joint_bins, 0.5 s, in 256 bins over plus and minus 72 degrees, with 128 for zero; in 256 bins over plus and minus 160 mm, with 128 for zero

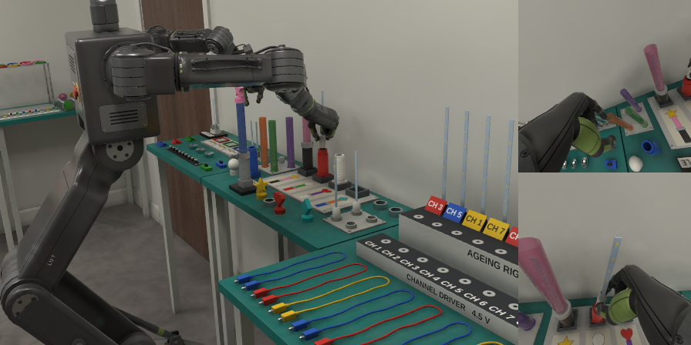R joints 88 16 -108 83 44 -51 118, 608 32 894, 14 45 -88, 96 -30 0, 6, tips 15 32 124, 15 61 125, 7 45 62, -10 43 56, -22 41 51. L joints 88 56 -85 123 54 -92 88, 473 239 986, 0 0 -100, -92 -39 0, 20, tips 15 -22 124, 15 -72 125, 6 -43 74, -10 -40 66, -21 -39 59. Torso joints 413. Base. Camera -184 -1518 1352, 34 89 -31, 93 -37 -6

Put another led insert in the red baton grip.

133 111 124 112 146 110 106 0 128 128 128 128 128 128 128 128 128 128 128 128 128 128 128 128 128 128 128 128 128 128 56 128 128 128 128 128 128 128 128 128 128 128 128 128 128 128 128 128 128 128
